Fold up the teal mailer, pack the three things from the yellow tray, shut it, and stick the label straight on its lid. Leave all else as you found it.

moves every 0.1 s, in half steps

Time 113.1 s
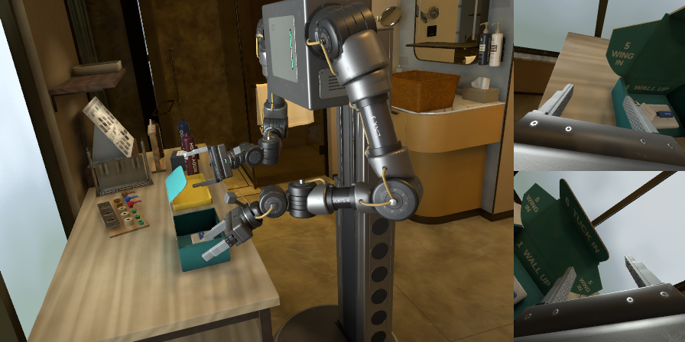C521 R438606538414499449482407532090e511602633 L454638474414550492491501600090e572601452

R481520543466510477500 L505476478
R484520540467508479500 L506476480
R482518541467508479500 L506478480
R480518541467510479500 L504478481500500502500e505490474
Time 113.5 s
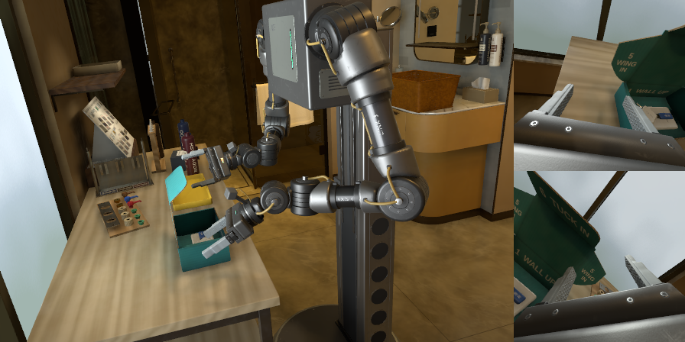C521 R434610546411501454471420553090e513601637 L455633470414550492491500600090e574599448

R478518540466510477500 L502480479499498504500e503490477
R477520536466508477500 L498482480500498508500e502492483
R475520534467508479500 L492482481500498510500
R473520535467510479500 L487482480499498513500
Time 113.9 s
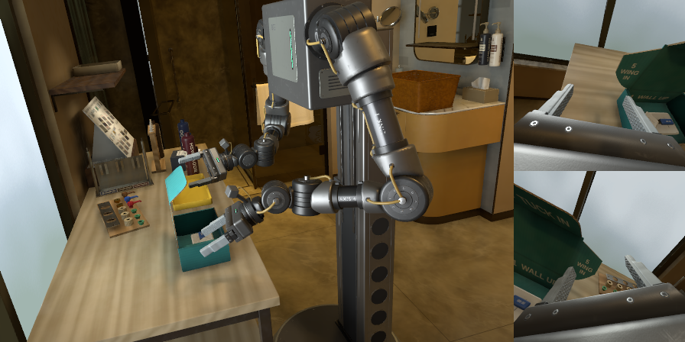C521 R430614554409505459464440571090e513600639 L455629466412546491490500599090e574598444

R470520533465510479500 L485482481497496513500
R470520529464508477500 L482484482497496515500
R469520527466508477500 L480486482498496517500
R467518526467510479500 L477488480498496519500
